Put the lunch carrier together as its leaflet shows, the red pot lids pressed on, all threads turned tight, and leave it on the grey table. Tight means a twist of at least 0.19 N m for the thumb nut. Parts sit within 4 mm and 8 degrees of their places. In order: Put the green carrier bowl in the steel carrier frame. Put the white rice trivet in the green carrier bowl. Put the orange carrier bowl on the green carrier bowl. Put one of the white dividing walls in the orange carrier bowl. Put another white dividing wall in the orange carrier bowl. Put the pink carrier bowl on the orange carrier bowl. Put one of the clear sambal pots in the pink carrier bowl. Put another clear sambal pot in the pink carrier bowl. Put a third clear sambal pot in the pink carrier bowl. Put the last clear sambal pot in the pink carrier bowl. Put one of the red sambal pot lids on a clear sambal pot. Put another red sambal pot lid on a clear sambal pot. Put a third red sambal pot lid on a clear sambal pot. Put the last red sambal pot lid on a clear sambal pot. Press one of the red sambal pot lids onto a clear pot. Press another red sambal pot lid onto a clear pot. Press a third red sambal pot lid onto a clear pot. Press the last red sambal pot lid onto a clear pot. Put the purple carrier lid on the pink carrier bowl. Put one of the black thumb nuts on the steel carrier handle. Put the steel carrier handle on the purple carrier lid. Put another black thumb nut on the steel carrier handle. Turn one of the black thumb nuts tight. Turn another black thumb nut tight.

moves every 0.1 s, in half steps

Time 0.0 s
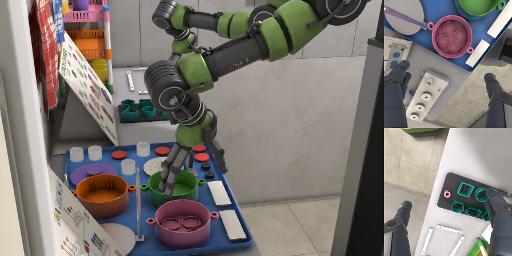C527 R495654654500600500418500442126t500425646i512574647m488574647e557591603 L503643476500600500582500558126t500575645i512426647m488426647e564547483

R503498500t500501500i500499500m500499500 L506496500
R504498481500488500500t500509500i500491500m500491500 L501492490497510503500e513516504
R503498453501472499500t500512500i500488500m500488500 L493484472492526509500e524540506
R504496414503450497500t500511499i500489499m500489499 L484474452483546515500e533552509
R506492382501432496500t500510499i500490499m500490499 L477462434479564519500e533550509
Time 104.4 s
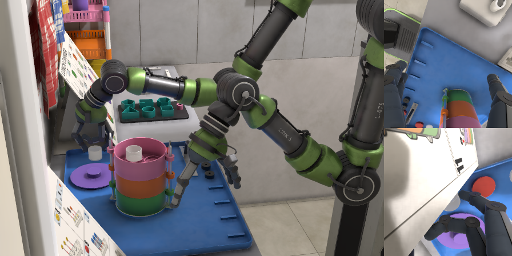C527 R430680574500600500600500496011t500474645i512526648m488478598e531639593 L509656483500600500416500446126t500579643i512422644m488421644e593652495

hold
Ri500494499
Ri500494499
hold
Rt500502500
Rt500503500
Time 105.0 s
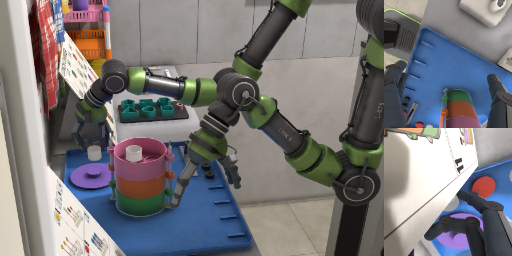C527 R430680574500600500600500496010t500473646i512523648m488478598e531639593 L509656483500600500416500446126t500579643i512422644m488421644e593652495

Rt500504499
Rt500505499
hold
hold
R503484500
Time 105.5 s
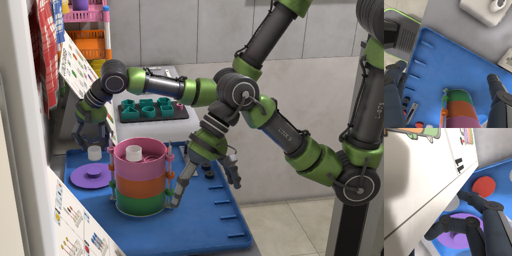C527 R430680574500600500600500496009t500475646i512524648m488478598e531639593 L509656483500600500416500446126t500579643i512422644m488421644e593652495

R503464500
R505436494500498500500
R509412487500494500500
R520390472500490500500
R531378458500486500500
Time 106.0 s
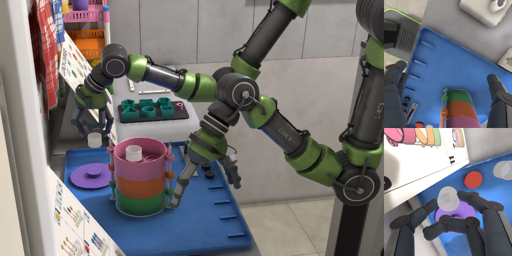C527 R432666572500600500600500499009t500475646i512524648m488478598e529638592 L509656483500600500416500446126t500579643i512422644m488421644e593652495

R546376436500482500500
R558384417500480500500
R570398402501478499500
R577412389501478499500
R584426381501478499500
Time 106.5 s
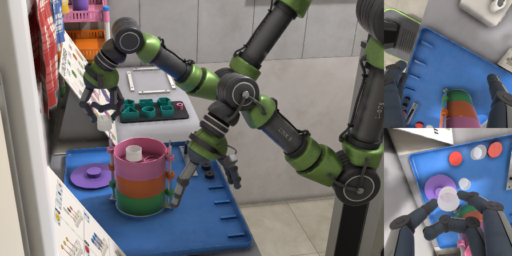C527 R444645554500600501599500513009t500475646i512524648m488478598e529636585 L509656483500600500416500446126t500579643i512422644m488421644e593652495

R588436374500478500500
R591448371499478499500
R593460368499478499500
R593472368499478499500
R592486370500478500500
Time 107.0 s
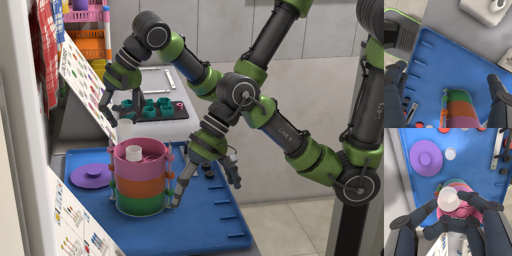C527 R461637529500600500596500528009t500475646i512524648m488478598e533635573 L509656483500600500416500446126t500579643i512422644m488421644e593652495

R585506380500480500500
R574526394500482500500
R558546420499486499500
R542558443499490499500
R524558468499494499500
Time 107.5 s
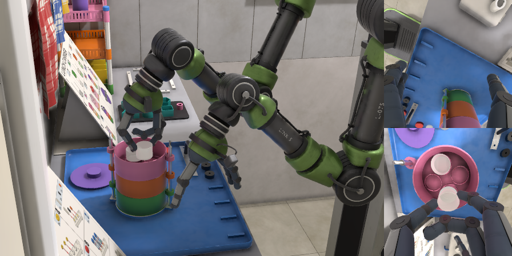C527 R473642511500600501593500537009t500475646i512524648m488478598e540636567 L509656483500600500416500446126t500579643i512422644m488421644e593652495

R514550485
R506532497
R503518500
hold
hold
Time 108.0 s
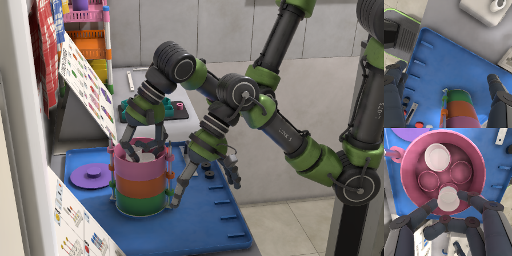C527 R475649509500600500592500538009t500475646i512524648m488478598e543638568 L509656483500600500416500446126t500579643i512422644m488421644e593652495

hold
hold
hold
hold
R502498504
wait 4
R503502503
R503504503
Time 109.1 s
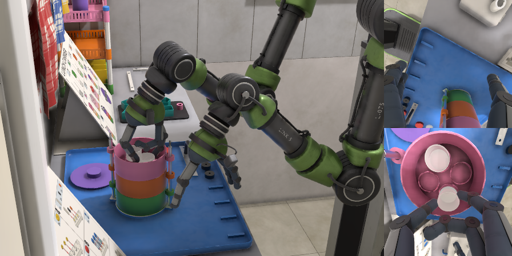C527 R475649510500600500592500538009t500475646i512524648m488478598e543638568 L509656483500600500416500446126t500579643i512422644m488421644e593652495

R503510503
R502512504499498501500
R502514504
R503514503
hold
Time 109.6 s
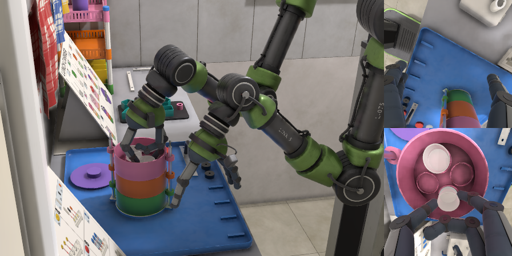C527 R475651510500600500592500539009t500475646i512524648m488478598e544639569 L509656483500600500416500446126t500579643i512422644m488421644e593652495

hold
R501500501
hold
hold
Rt500495500i500504500
hold
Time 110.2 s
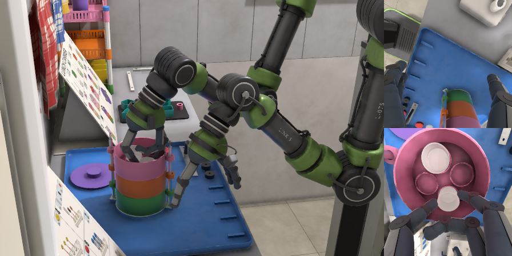C527 R475652510500600500592500539012t500473646i512525648m488478598e544640570 L509656483500600500416500446126t500579643i512422644m488421644e593652495

Ri500504500
Rt500496500i500504500
Rt500499500i500504500
Ri500505500
Rt500501500
Ri500506501
Rt500501500
Ri500506501
hold
Rt500500499
Ri500504500
Rt500499500i500503500
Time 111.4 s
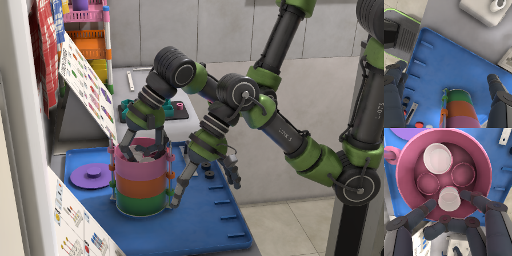C527 R475652510500600500592500539016t500470645i512529648m488478598e544640570 L509656483500600500416500446126t500579643i512422644m488421644e593652495

R503496503i500502499
R503486503500502500500i500501499
R503470503
R500446506500510500500
R498428514497518500500
R488420533496534502500t500501500i500499500
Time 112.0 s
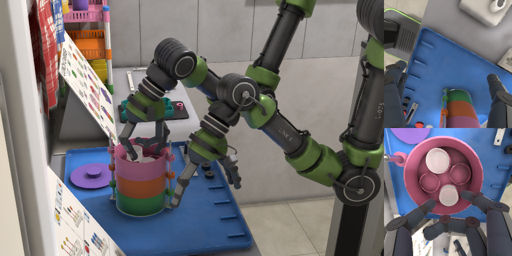C527 R475647510500600500593500537018t500470645i512530647m488478598e542638568 L509656483500600500416500446126t500579643i512422644m488421644e593652495

R476424555494548500500
R466446580494564500500
R458472600492576500500t500501500i500500499
R453508615493582502500
R451536619493584502500
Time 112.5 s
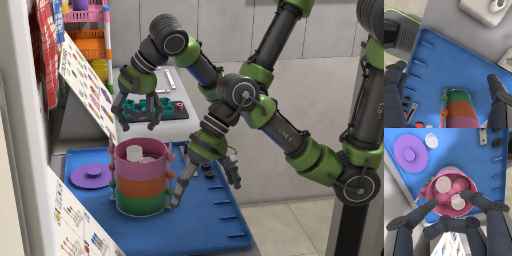C527 R468637525498600495600501494016t500471645i512529647m488478598e537636569 L509656483500600500416500446126t500579643i512422644m488421644e593652495

R451562616493586502500
R455580609493586502500
R459596599493586502500
R465606587493584502500
R471614572493584502500
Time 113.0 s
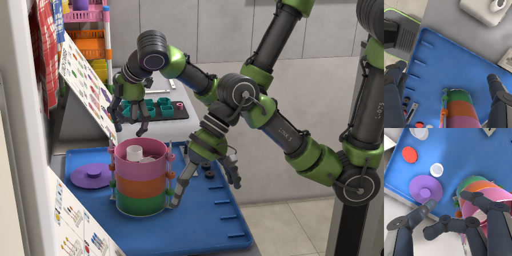C527 R459652546494599492580500440016t500471645i512529646m488478598e539641579 L509656483500600500416500446126t500579643i512422644m488421644e593652495

R478618556493580502500
R484608540493572502500
R491594527494560503500
R495562517496540502500
hold
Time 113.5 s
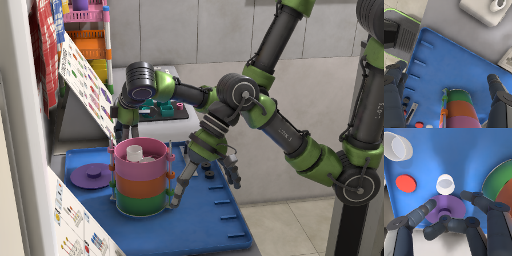C527 R455672554489599491545497411016t500471645i512529646m488478598e541643583 L509656483500600500416500446126t500579643i512422644m488421644e593652495

hold
R501502501
hold
hold
R503508500
R503518500
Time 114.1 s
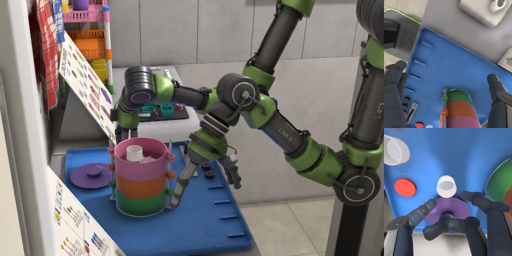C527 R455674554489599491542496409016t500471645i512529646m488478598e541643583 L509656483500600500416500446126t500579643i512422644m488421644e593652495

R503528500
R504530501503500500500
R504526501
R503520500
R503512500500500500500
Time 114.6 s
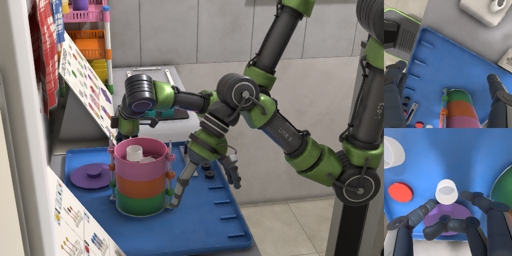C527 R455679554489599492542497409016t500471645i512529646m488478598e542643584 L509656483500600500416500446126t500579643i512422644m488421644e593652495

hold
hold
R501500501
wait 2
Rt500503500i500497501
hold
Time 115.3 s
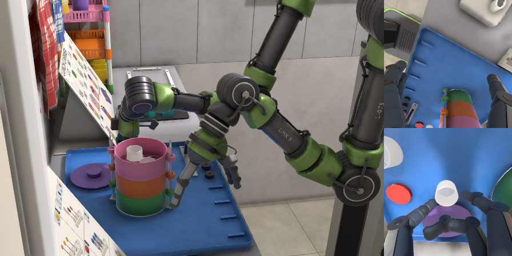C527 R455680554489599492542497409014t500472645i512528647m488478598e542643584 L509656483500600500416500446126t500579643i512422644m488421644e593652495

hold
Ri500496500
Ri500496500
Ri500496500
Rt500501500i500496500
Rt500502500i500495500
hold
Rt500503500
Rt500504500
Rt500504499
hold
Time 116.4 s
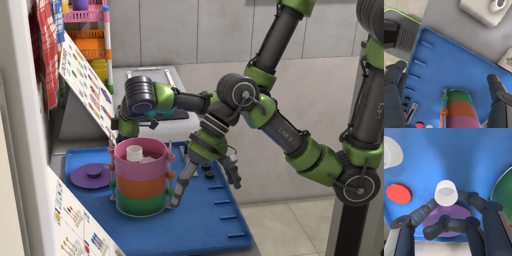C527 R455680554489599492542497409010t500475646i512524648m488478598e542643584 L509656483500600500416500446126t500579643i512422644m488421644e593652495

hold
R501496501 L501496501
R501488501e500488500 L501488501e497488500
R501474501e500474500 L501474501e497476500
R501458501e500458500 L503458500e500458500
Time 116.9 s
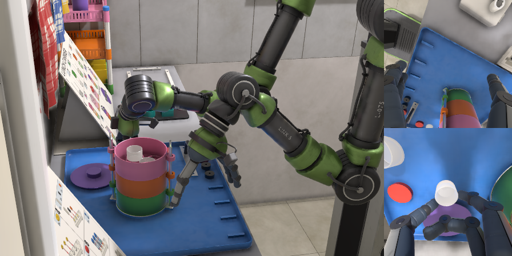C527 R455680554489599492542497409009t500475645i512524648m488478598e542642584 L509655483500600500416500446126t500579643i512422644m488421644e593651495

R503444500e499448499 L503444500e497448500
R503432500e496442499 L503432500e490442499
R503432500e496440499 L501432501e492442500
R501432501e496440499 L501434501e492442500
R501438501e497442500 L501438501e494442500
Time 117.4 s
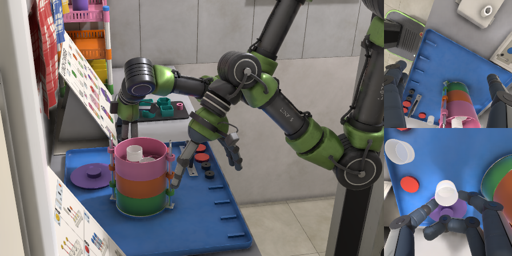C527 R455667554489599492542497409009t500475645i512524648m488478598e542631583 L509643483500600500416500446126t500579643i512422644m488421644e592640495

R501442501e499442499 L501442501e499442499
R501442501e499442499 L503442500e500442500
R501442501e499442499 L503444500e500442500
R501442501e499442499 L503442500e500442500
R501442501e499442499 L501442501e500442500
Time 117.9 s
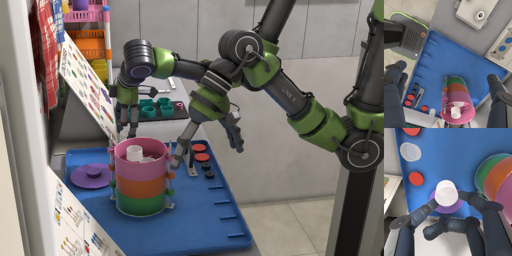C527 R455656554489599492542497409009t500475645i512524648m488478598e542620584 L509632483500600500416500446126t500579643i512422644m488421644e592629495

R501442501e499440499 L501440501e497442500
R503442500e499442499 L501442501e497442500
R503442500e499442499 L501444501e500444500
R503442500e499442499 L501444501e500444500
R501444501e499442499 L503446500e501442501
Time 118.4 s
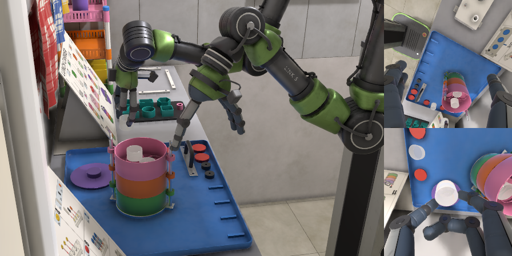C527 R455644554489599492542497409009t500475645i512524648m488478598e542609584 L509620483500600500416500446126t500579643i512422644m488421644e592618495

R501452501e500442500 L503452500e506442500
R501464501e500454500 L503464500e508454500
hold
hold
hold
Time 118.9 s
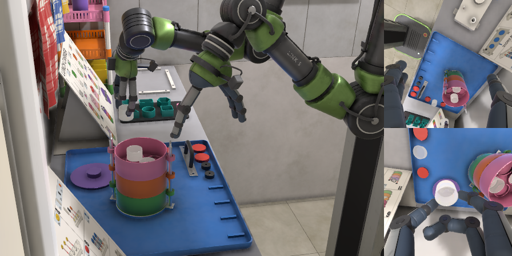C527 R455638554489599492542497409009t500475645i512524648m488478598e542601584 L509614483500600500416500446126t500579643i512422644m488421644e594610495

hold
R515494478 L501496501
R531488452500502500500
R551484422
R563484400
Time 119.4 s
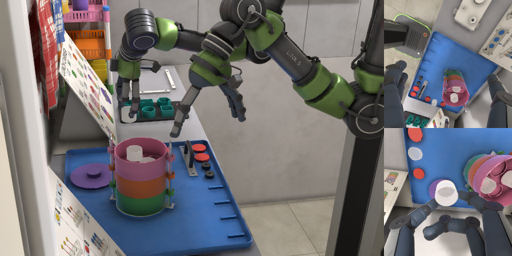C527 R458637548489599492541497409009t500475645i512524648m488478598e543601582 L509614483500600500416500446126t500579643i512422644m488421644e593610495

R573490387500502500500
R575498382500504500500
R570514390
R561532406
R545548432499502499500
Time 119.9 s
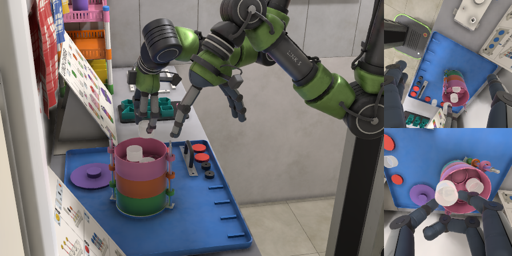C527 R472638527489599493540498408009t500475645i512524648m488478598e546599573 L509614483500600500416500446126t500579643i512422644m488421644e593610495

R531558455
R518554475
R510546490
R504528498499500501500
hold
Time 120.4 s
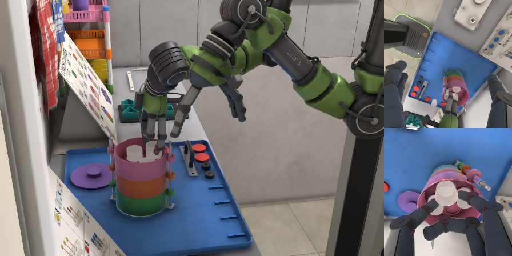C527 R476648521489599492539497408009t500475645i512524648m488478598e548599571 L509614483500600500416500446126t500579643i512422644m488421644e593610495

R501504501
hold
hold
hold
R503502503
R503506503
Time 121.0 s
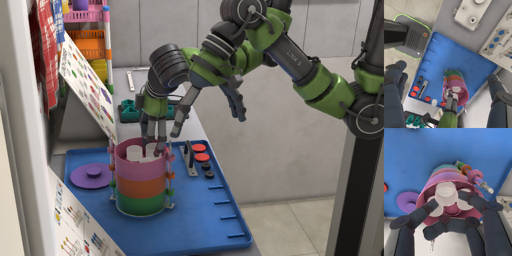C527 R476649521489599492539497408009t500475645i512524648m488478598e548599572 L509614483500600500416500446126t500579643i512422644m488421644e593610495

R503512503
R501514501
R501516501
R501514501
R501510501
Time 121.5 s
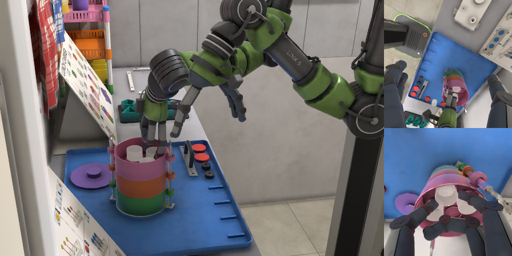C527 R476652521489599492539497408009t500475645i512524648m488478598e548600572 L509614483500600500416500446126t500579643i512422644m488421644e593610495

hold
hold
hold
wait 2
Rt500494500i500505500
hold
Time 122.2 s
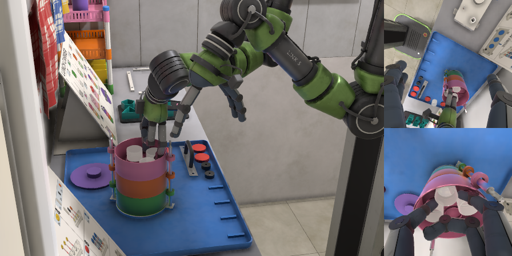C527 R476652521489599492539497408012t500472645i512525648m488478598e548600572 L509614483500600500416500446126t500579643i512422644m488421644e593610495

Rt500494500
Rt500498500i500505500
Ri500506501
Rt500500501i500507501
Rt500501501
Rt500501501
R504500501499500499500t500501500
hold
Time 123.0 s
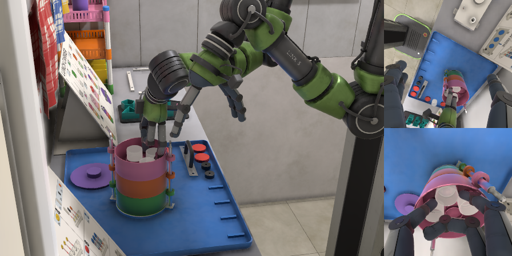C527 R475652521489599492539497408013t500473646i512528649m488478598e548600572 L509614483500600500416500446126t500579643i512422644m488421644e593610495

hold
hold
R504484501
R502468504
R499450516t500499500i500499500
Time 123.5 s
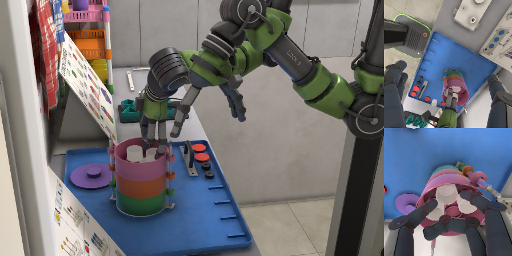C527 R476650521489599492539496408015t500473646i512530649m488478598e548600572 L509614483500600500416500446126t500579643i512422644m488421644e593610495

R497442533
R491450563500500503500i500498499
R486468591499498504500t500499500i500501499
R481498619i500502499
R479526639497498503500i500502499
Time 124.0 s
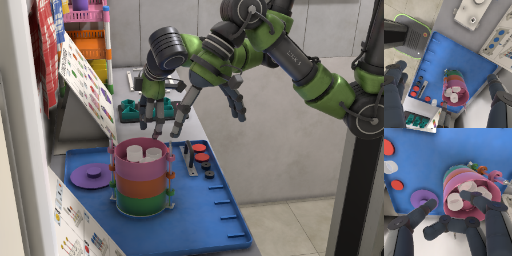C527 R473644536488599491540496408015t500472646i512529648m488478598e551603579 L509614483500600500416500446126t500579643i512422644m488421644e593610495

R478548649497498503500i500501499
R477564651497498503500i500500499
R478576646497498506500
R479584642
R480592632499498504500
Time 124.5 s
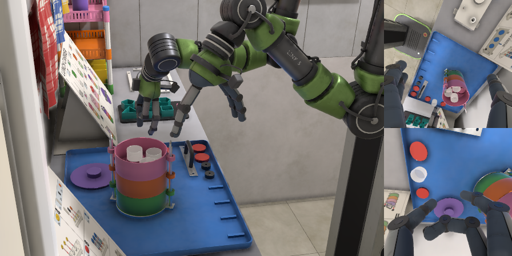C527 R468657564486598488541495409015t500471646i512529647m488478598e559608593 L509614483500600500416500446126t500579643i512422644m488421644e593610495

R483594621499498504500
R486592599499498504500
R491582577499498504500
R494556547
hold
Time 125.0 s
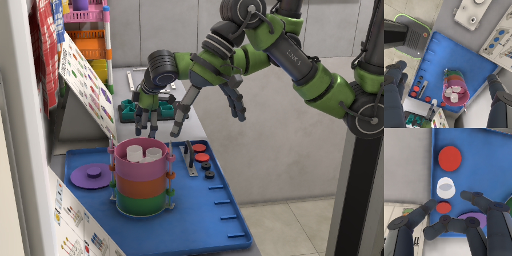C527 R465673581485598487542495410015t500471646i512529647m488478598e563609599 L509614483500600500416500446126t500579643i512422644m488421644e593610495

hold
hold
hold
R503508500
R503518500
R503528500500502503500
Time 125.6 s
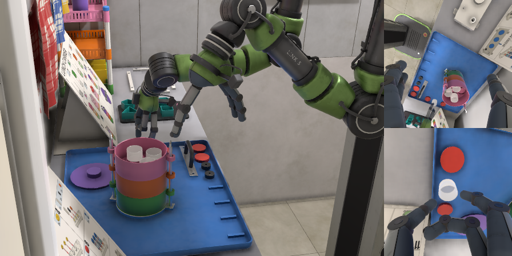C527 R465674581484598487542495410015t500471646i512529647m488478598e563609599 L509614483500600500416500446126t500579643i512422644m488421644e593610495

R503530500
R503526500
R503520500500500500500
R501512499
hold
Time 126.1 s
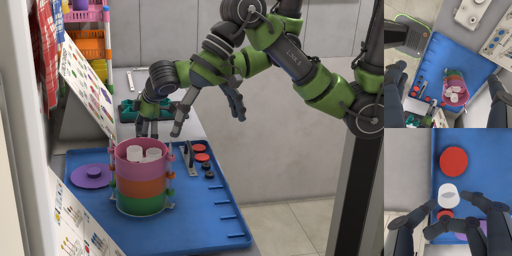C527 R465680581483598487542495409015t500471646i512529647m488478598e563609599 L509614483500600500416500446126t500579643i512422644m488421644e593610495

hold
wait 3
Rt500503500i500496501
Ri500497501
Ri500496501
Ri500495500
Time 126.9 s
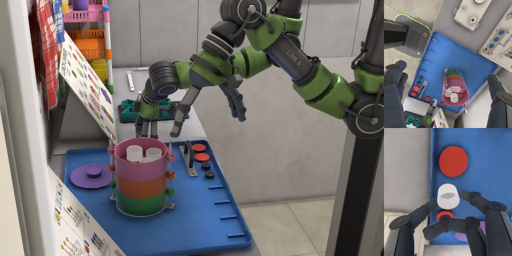C527 R465680581483598487542495409012t500474646i512527648m488478598e563609599 L509614483500600500416500446126t500579643i512422644m488421644e593610495

Ri500494499
Rt500501499i500493499
Rt500502499
Rt500503498i500495499
Rt500505498
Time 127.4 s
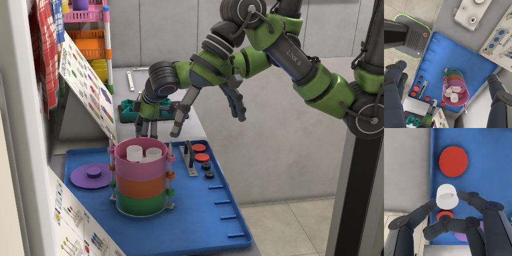C527 R465680581483598487542495409011t500473646i512524648m488478598e563609599 L509614483500600500416500446126t500579643i512422644m488421644e593610495

Rt500506499
hold
hold
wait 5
R503500500
hold
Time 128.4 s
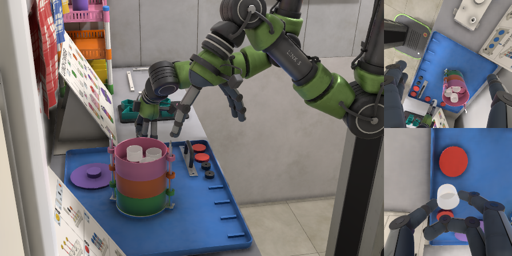C527 R465680581483598487542495409010t500475645i512525648m488478598e563609599 L509614483500600500416500446126t500579643i512422644m488421644e593610495

hold
R501484499
R501464496
R502436486
R501414473
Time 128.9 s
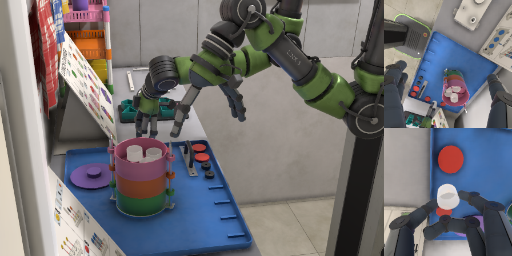C527 R465675580483598487542495409010t500475645i512525648m488478598e563609599 L509614483500600500416500446126t500579643i512422644m488421644e593610495

R501398449
R498388426500502500500
R498388400
R498390383
R497398368500502500500
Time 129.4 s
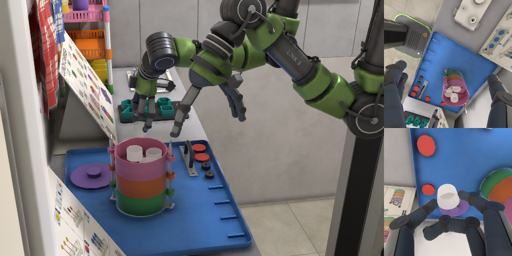C527 R465654564483598488541496409010t500475645i512525648m488478598e559608594 L509614483500600500416500446126t500579643i512422644m488421644e593610495

R497406360
R498414356
R500422351499502499500
R498436347
R497454349
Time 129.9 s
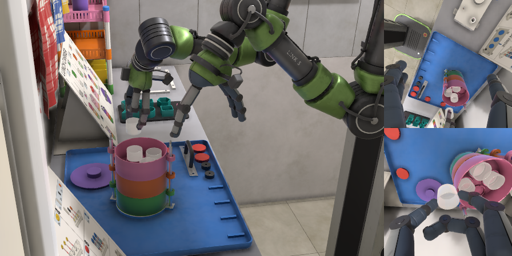C527 R464638535483598488540496408010t500475645i512525648m488478598e548602580 L509614483500600500416500446126t500579643i512422644m488421644e593610495

R497484360500502500500
R499512378
R500542409
R501558438
R500560467
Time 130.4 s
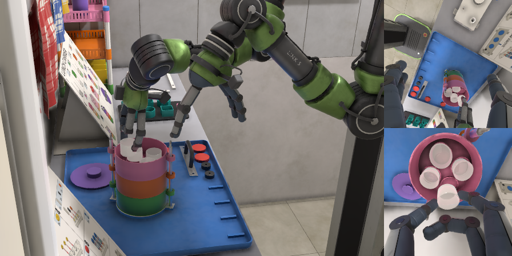C527 R463643514483598489539496408010t500475645i512525648m488478598e541594566 L509614483500600500416500446126t500579643i512422644m488421644e593610495

R502552486
R503534497
hold
R501506501
hold
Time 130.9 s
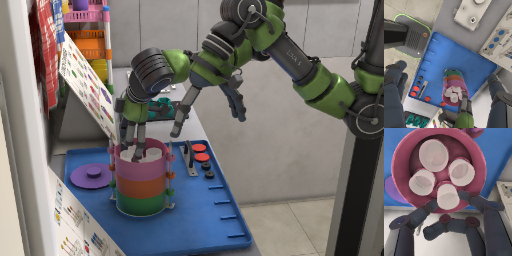C527 R463649513483598488539496408010t500475645i512525648m488478598e540593565 L509614483500600500416500446126t500579643i512422644m488421644e593610495

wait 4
R502498504
hold
R502498504
hold
hold
R503502503
